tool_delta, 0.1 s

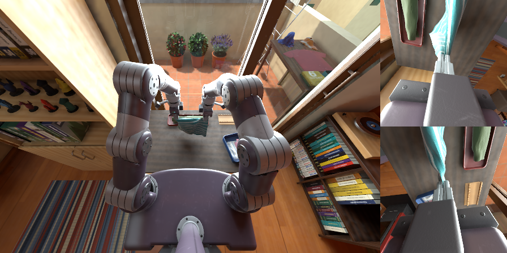R 95 645 472, 0 100 0, -5 0 100, 3. L -85 620 466, 0 100 1, 5 1 -100, 2. Base. Head 0 57. Camera 895, 0 84 54, 100 0 0

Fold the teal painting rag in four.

R498504486500500504501 L499490488500500504501 B500500500 E499500
